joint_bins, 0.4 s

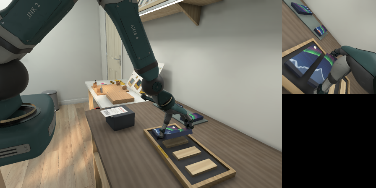R joints 9 33 122 -13 -10, 573 -72 60, 2 -11 -99, 100 -2 2, 96, tips 16 -22 118, 21 110 122, 4 109 124. Torso joints 641. Base. Camera 206 -468 381, 44 85 -30, 89 -45 3

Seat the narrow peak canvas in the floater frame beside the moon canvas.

128 137 126 120 128 255 128 128 128 128 128 128 128 128 128 128 128 128 128
